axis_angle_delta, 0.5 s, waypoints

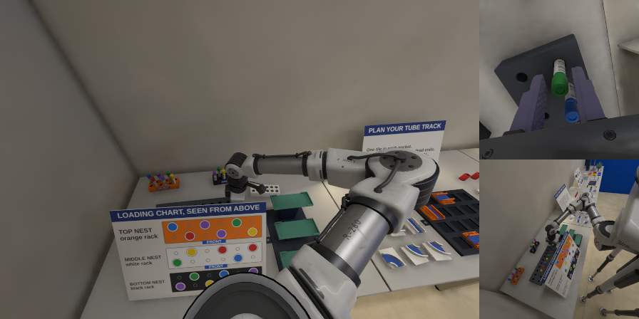R 623 51 877, 0 1 -100, -100 -8 0, 28. Base. Camera 253 8 1465, 74 7 -67, 9 -100 0

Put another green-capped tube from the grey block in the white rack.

position: 0.0 0.0 0.2; gripper: 1.1
base: 0.0 0.0 0.0
